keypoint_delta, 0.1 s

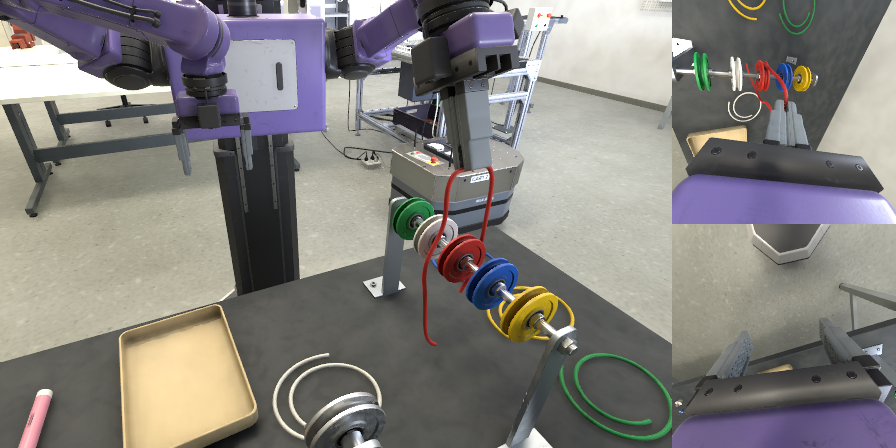R -207 276 650, 0 100 0, 97 0 25, 94. L 139 150 374, 18 90 -39, 38 -43 -82, 4. Camera 1242, 0 52 85, 100 -1 0

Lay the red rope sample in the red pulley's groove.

R500500500 L522505503493509512496503505
